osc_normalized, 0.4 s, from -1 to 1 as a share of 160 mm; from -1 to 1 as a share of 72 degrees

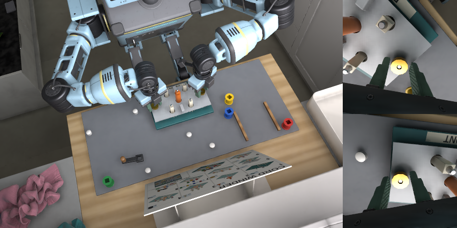R 443 -104 60, 0 0 -100, -32 95 0, 37. L 445 94 59, 0 0 -100, -49 87 0, 37. Base. Camera 1017 -133 1062, -45 7 -89, 30 95 -8

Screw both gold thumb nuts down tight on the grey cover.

[0.003, 0.001, -0.002, 0.003, -0.004, 0.468, 0.95, 0.000, 0.000, 0.000, 0.000, 0.000, 0.467, 0.95, 0.000, 0.000, 0.000]
